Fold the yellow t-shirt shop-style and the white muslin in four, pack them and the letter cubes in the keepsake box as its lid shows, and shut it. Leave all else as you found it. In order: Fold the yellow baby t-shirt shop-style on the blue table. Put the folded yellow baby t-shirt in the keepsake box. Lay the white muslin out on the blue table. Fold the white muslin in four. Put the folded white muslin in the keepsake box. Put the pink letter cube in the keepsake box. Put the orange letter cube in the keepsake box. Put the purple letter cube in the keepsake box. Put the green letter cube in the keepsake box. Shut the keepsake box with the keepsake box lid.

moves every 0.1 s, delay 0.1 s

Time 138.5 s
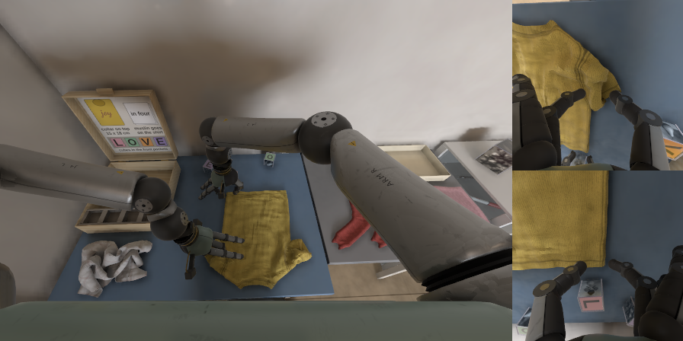C552 R476661347500600500400500492033t500474645i523602629m500524646r477600631e537562315 L469659291523597500403523498036t500528645i523402633m500474646r477400632e386556296 E500552

L501499499
hold
R502498499 L503498499
hold
hold
hold
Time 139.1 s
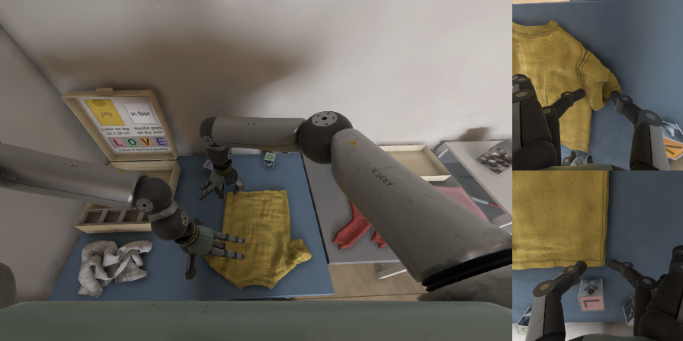C552 R476661347500600500400500492033t500474645i523602629m500524646r477600631e537562316 L470659290523597500403523499036t500528645i523402633m500474646r477400632e387555296 E500552

R503502499500501500500 L500503500500500499500
R505504499499502500500 L500506500
R507506499499503500500 L500508499
R507506499500503500500 L500507500
hold
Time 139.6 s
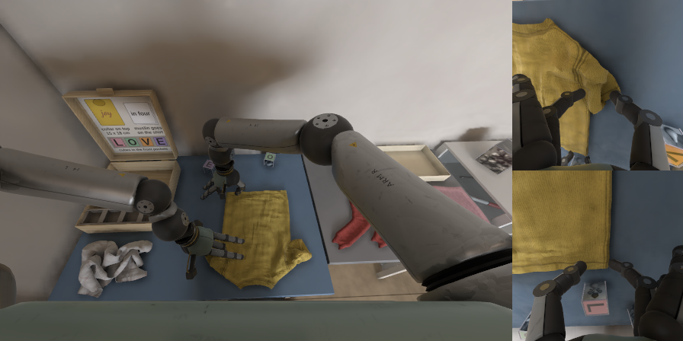C552 R479663347500600500400500496033t500474645i523602629m500524646r477600631e539564316 L469662291524597500403524499036t500528645i523402633m500474646r477400632e386558295 E500552

L501501499
hold
hold
hold
L501501499
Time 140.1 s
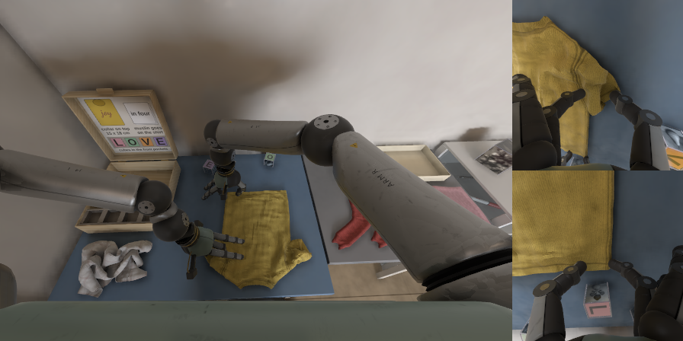C552 R478663347500600500400500496033t500474645i523602629m500524646r477600631e539564316 L470662291524597500403524499036t500528645i523402633m500474646r477400632e386558295 E500552

L501503499
L501503499
hold
L501500499
L501500499
L499500498
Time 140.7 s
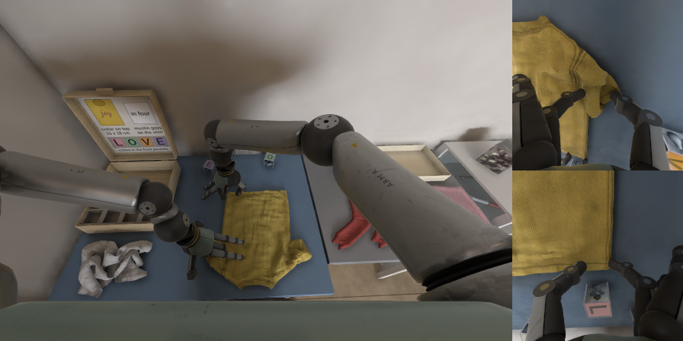C552 R478663347500600500400500496033t500474645i523602629m500524646r477600631e539564316 L470664291524597500403524499036t500528645i523402633m500474646r477400632e386559295 E500552

L496500498
L495501497
L495501497
L495500497
L495500497t500501500
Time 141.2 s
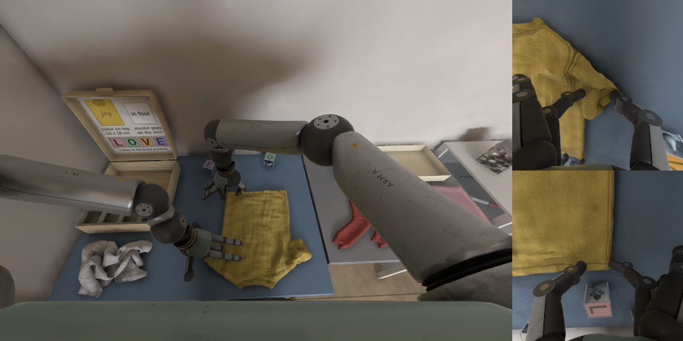C552 R478663347500600500400500496033t500474645i523602629m500524646r477600631e539564316 L467664290524597500403524499035t500527645i523402633m500474646r477400632e383559292 E500552

L495501497
L495501497t500502500
L495501497
L495501497500500499500
L495501497t500504500
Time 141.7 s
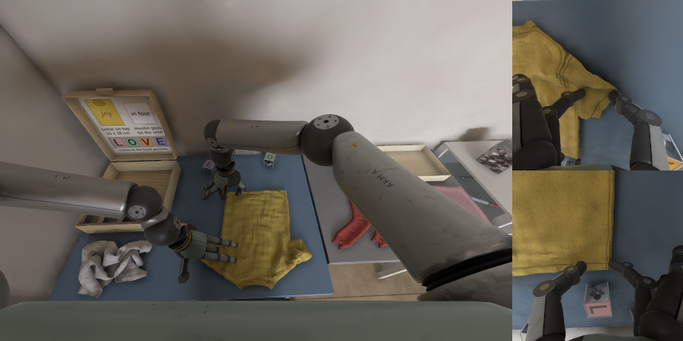C552 R478663347500600500400500496033t500474645i523602629m500524646r477600631e539564316 L464665289524597500403524499034t500525644i523402633m500474646r477400632e380559289 E500552

L495501496t500505501
L495501496
L494501497t500506501
L494501497
L495502497t500506502
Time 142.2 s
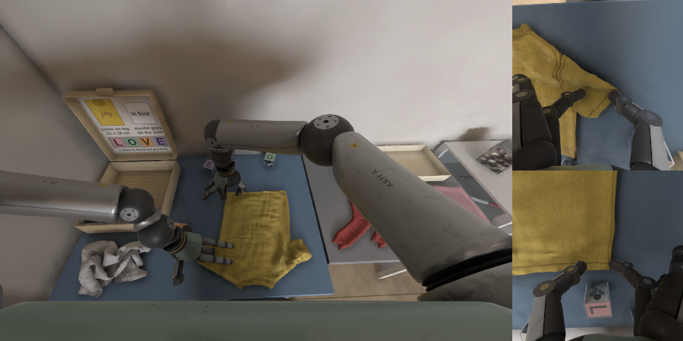C552 R478663347500600500400500496033t500474645i523602629m500524646r477600631e539564316 L460665288525597500403525499035t500526644i523402633m500474646r477400632e377559285 E500552

Lt500506502
L499502498
Lt500507502
Lt500508502
hold
L500502498500500500500t500509502
Lt500509503
Lt500509503
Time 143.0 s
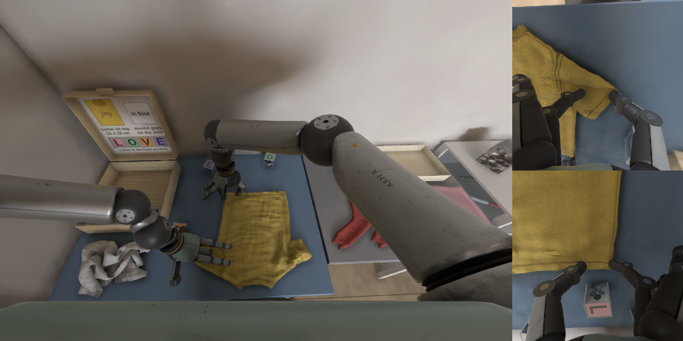C552 R478663347500600500400500496033t500474645i523602629m500524646r477600631e539564316 L460665288525597500403525499035t500526644i523402633m500474646r477400632e376559284 E500552

Lt500509503
R501500499 L500503499500500504500t500510502
R501501499 L501503499500500508500t500510502e518507520
R501502499500500501500 L502503499499500510500
R501502499t500499500m500501500 L503503499499500512500
R501502498 L503503500500500512500
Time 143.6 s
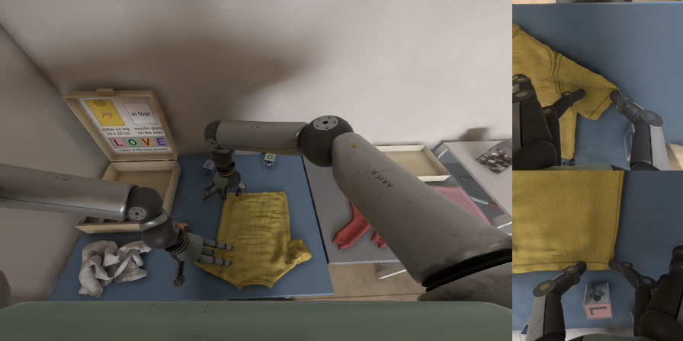C552 R478665347499600500400499496033t500474645i523602629m500524646r477600631e539565316 L460665287511599500401511499038t500530646i523402633m500474646r477400632e387561296 E500552

R501502498 L503503500501500511500
R501501498 L502502499501500508500t500504501
L501501499500500504500t500503500r500497498
L500500499t500495498m500505499r500498498
Lt500490497i500499499m500510498r500501501
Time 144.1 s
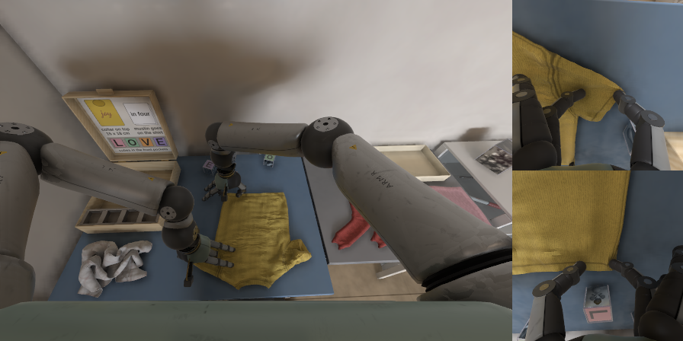C552 R478665346499600500400499496034t500473645i523602629m500525646r477600631e539565315 L460666287499600500400499499042t500534646i523402633m500474646r477399631e398561305 E500552

Lt500486496i500502502m500515496r500506505
Li500505504m500511497
Lt500494499i500506504m500504499r500506505
R502500499 Lt500498501m500499502r500506505
Li500502501m500497502
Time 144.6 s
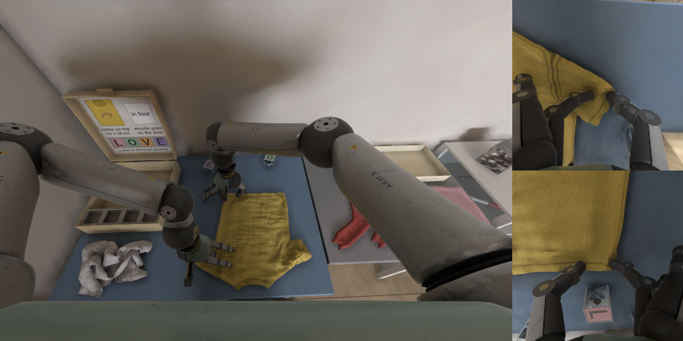C552 R478665346499600500400499496034t500473645i523602629m500525646r477600631e539565316 L460666288499600500400499499016t500521643i523408638m500487643r477405635e398561305 E500552

Li500502501m500497502r500501500
Li500501500r500497498
Li500498499
Li500495497r500498498
Li500494496m500499501r500497497
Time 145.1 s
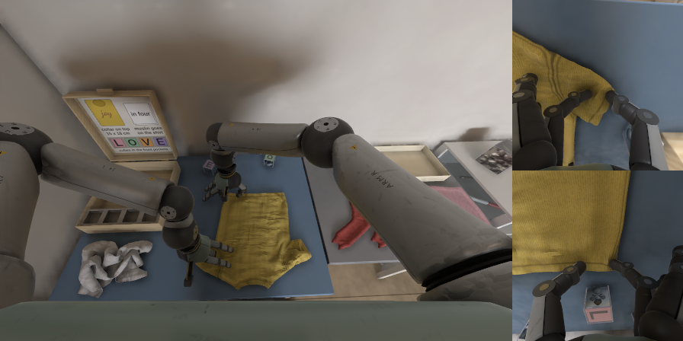C552 R479666346499600500400499496034t500473645i523602629m500525646r477600631e539566316 L460666288499600500400499499019t500521644i523408638m500484646r477405635e398561305 E500552

R501500499 L501501499t500501501i500495496r500496497
R501502499 L501502499r500496497
R501503499 L501502499i500497497
R501502499 Li500497498r500499499
hold
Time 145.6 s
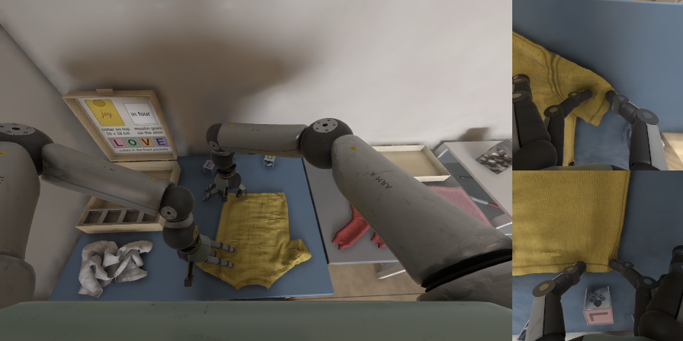C552 R478666347499600500400499496034t500473644i523602629m500525646r477600631e539566316 L460667288499600500400499499019t500521644i523402633m500484646r477401633e398561305 E500552

Rt500500501 Li500498499
L501501499i500499499r500499499
Rt500501500i500500501m500497500r500502498 Li500499499
Rt500505499i500497503m500492498r500499500 Lr500499499
Ri500494505r500497503
Rt500504499i500494505m500496499r500497503
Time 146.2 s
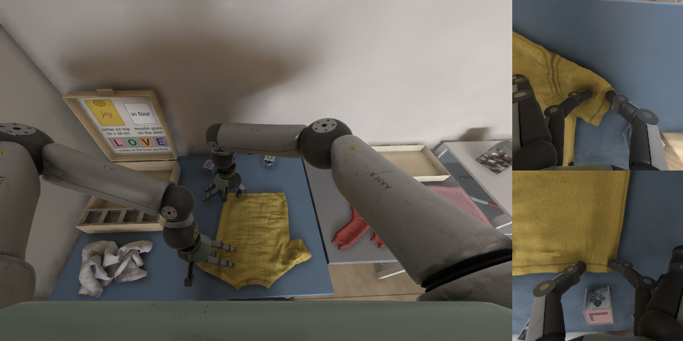C552 R478666347500600500400500496028t500475644i523601630m500521645r477598634e539566316 L460667288499600500400499499019t500521645i523401632m500484646r477400631e398561305 E500552

Rt500502500i500494505
Ri500494505m500501501 L500501499
Rt500502500i500497502m500499500r500502498 Lt500498500m500501500
Rt500505499m500494499r500502498 Lt500495499i500499499m500506498r500502501
Rt500510498i500498501m500487496r500500499 L501500499t500491497i500502501m500512495r500506505
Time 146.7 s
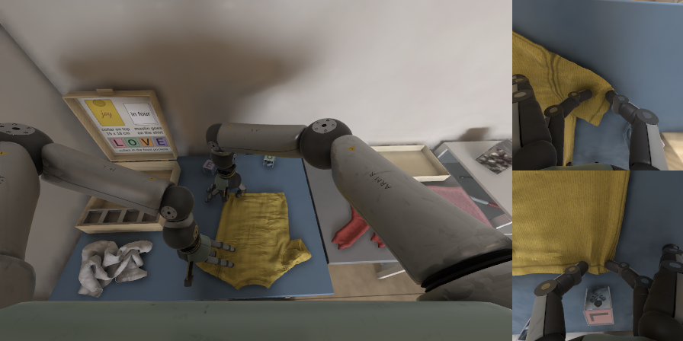C552 R479667347500600500400500496023t500477644i523593637m500518645r477594637e539566316 L460667288499600500400499499018t500521644i523401632m500485646r477400631e398561305 E500552

R501500499t500510497i500493504m500487495r500499501 L501500499t500489496i500505504m500515494r500506505
Rt500509498m500489496r500499501 Lt500490497i500506504r500506505
Rt500508498i500493504m500493498r500499501 L501500499t500493498i500504503m500508498r500507505
R501500498i500493504m500495499 L501500499i500503502m500507498r500507504
Rt500506499i500493504m500494499r500498501 Lt500493498m500508497r500507504
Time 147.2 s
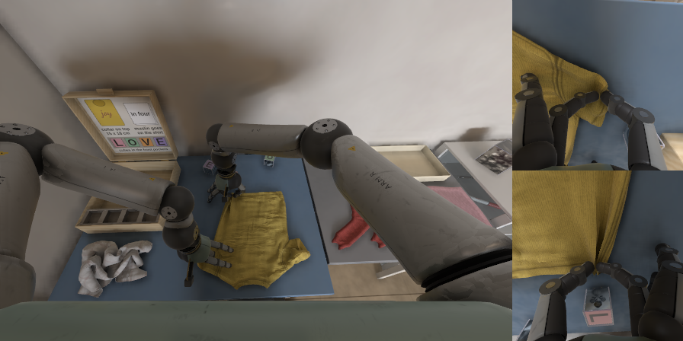C552 R479667347499600500400499496001t500487642i523586641m500506641r477590639e539566315 L460667287499600500400499499000t500513642i523411640m500495642r477408638e398562305 E500552

Ri500493503 L501501499m500508497r500507504
R501500499t500506498i500495502m500493498 Lt500492498i500499499m500509497r500507504
Rt500507498r500497502 Lr500507504
Rm500492497r500496502 Lr500506503
R501501499 L501500499t500491497m500510496r500505502
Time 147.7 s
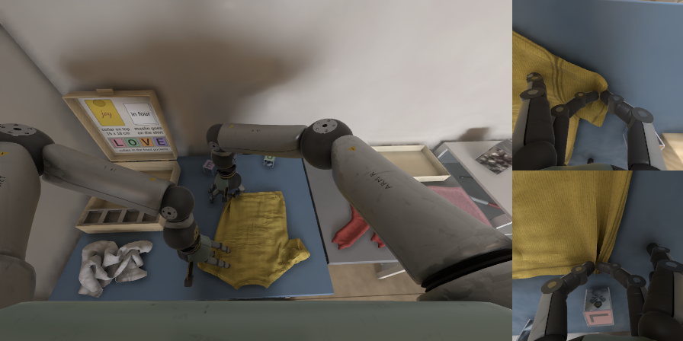C552 R479667347499600500400499496000t500488643i523578645m500506643r477587641e539566316 L460667288499600500400499499000t500513643i523415643m500495643r477419644e398562305 E500552

Rt500507498
Rt500508498r500497502 Lm500511495
Rm500491497r500496502
Rt500508497
R501501499500499501500m500490496r500499500 L501500499
R501499499500499503500t500509497r500499500 L502496499
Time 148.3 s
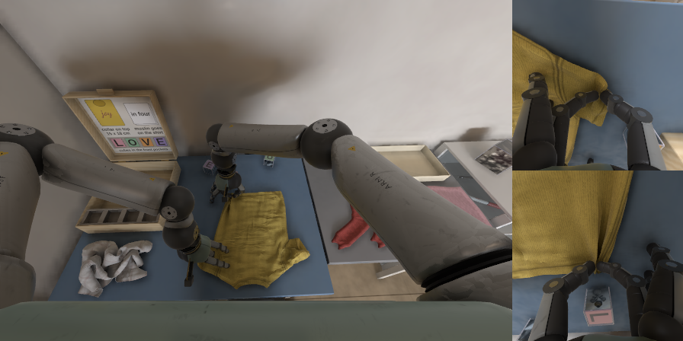C552 R479667347499600500400499496000t500488643i523578645m500506643r477581644e539566316 L460667288499600500400499499000t500512644i523416643m500495644r477422645e398561305 E500552

R502496499500500505500r500498501 L504490499
R503494499500500506500r500497501 L506487499500500499500
R503493499500500506500m500489495 L507487499t500491496
R503493498500500504500t500509496 L507489500
R502494498501500504500m500488495 L507490499
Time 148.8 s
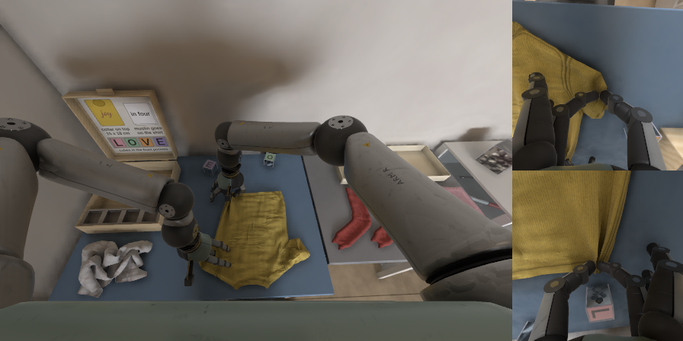C552 R479664347491600500401491495000t500489644i523578645m500506644r477578645e548566318 L462661288500600500400500499000t500512644i523416643m500495644r477422645e400558306 E500552

R502494499500500504500 L508489499
R504495499500500503500 L509489500
R504495499500500503500 L510490500
R504495499500500504500 L511491499
R504496499500500504500 L511492499
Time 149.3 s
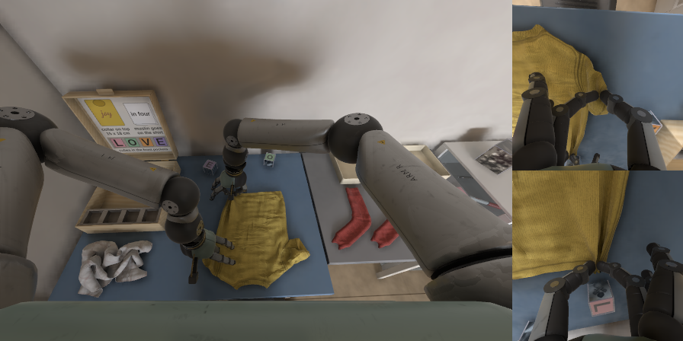C552 R480662346485599500401485495000t500489644i523578645m500506644r477578645e556565319 L467656288500600500400500499000t500512644i523416643m500495644r477422645e405555309 E500552

R504497499500500503500 L512492500
R504497499500500503500 L512492500
R504497499500500503500 L512493499
L508496499
hold
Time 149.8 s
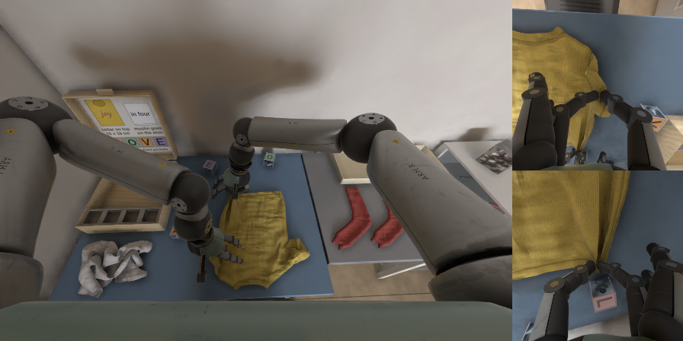C552 R482660347479598500402479495000t500489644i523578645m500506644r477578645e561566319 L473652288500600500400500499000t500512644i523416643m500495644r477422645e411553312 E500552

L500499499
hold
hold
hold
R503497499500500502500 L507496499e508494503
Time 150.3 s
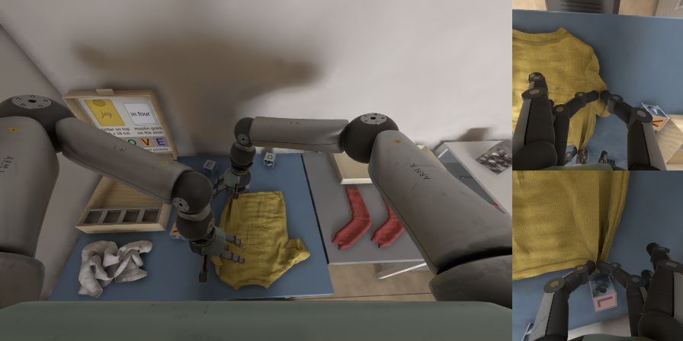C552 R482660346479598500402479495000t500489644i523578645m500506644r477578645e561566319 L473652288500600500400500499000t500512644i523416643m500495644r477422645e411553312 E500552

R504496499500500503500e506501501 L513492499e516485507
R506496499500500503500e511500500 L516491500e520480508
R505497499500500504500 L516492499e519486506
R505497499500500504500 L515494499e515492505
R504497499500500503500 L514495499
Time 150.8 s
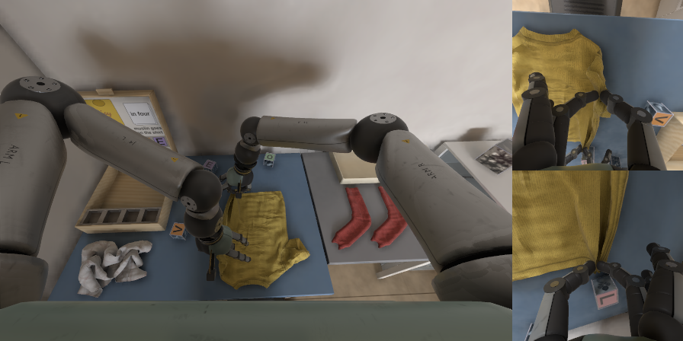C553 R483659347474596500404474495000t500489644i523578645m500506644r477578645e567566319 L479649288500600500400500499000t500512644i523416643m500495644r477422645e421545316 E500552

R504498499500500503500 L514496499
R504499499500500503500 L513498499
R504499499500500504500 L514499499
R504500499500500504500 L514501499
R504501499500500505500 L514503499
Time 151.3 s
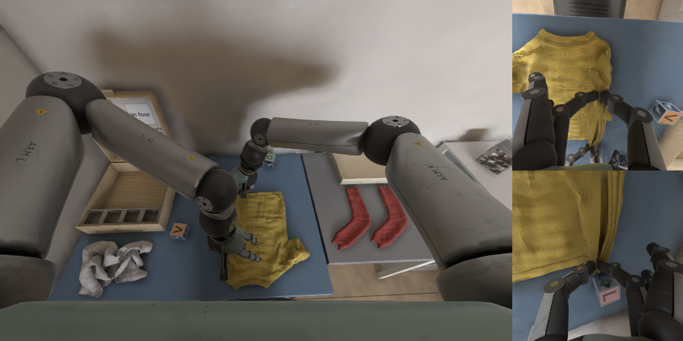C552 R485659347468595500406468495000t500489644i523578645m500506644r477578645e573568318 L486648288500600500400500499000t500512644i523416643m500495644r477422645e429546318 E500552

R505501499500501505500 L514505499
R504501499500500505500 L514506499
R504501499500500505500 L513507499
R504502499500500504500 L512508499
R504503498500500504500t500510496 L511509499
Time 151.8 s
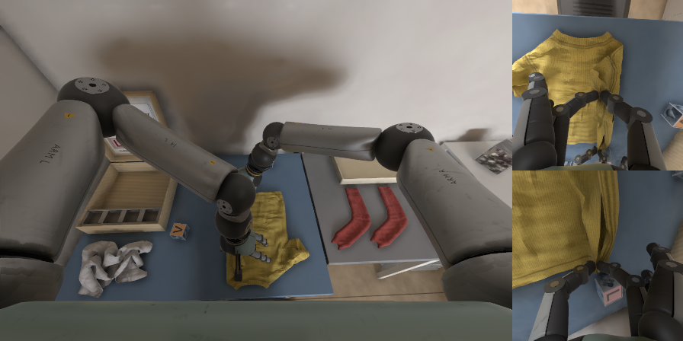C552 R487660347459591500409459496000t500489644i523578645m500506644r477578645e581571316 L494652288500600500400500499000t500512644i523416643m500495644r477422645e437550319 E500552

R503502499500500504500 L510509499501500499500
R503502499500500504500 L509509499
R503503499500500504500 L508510499
R503504498500500503500 L508511499
R502503499500500503500 L508512499
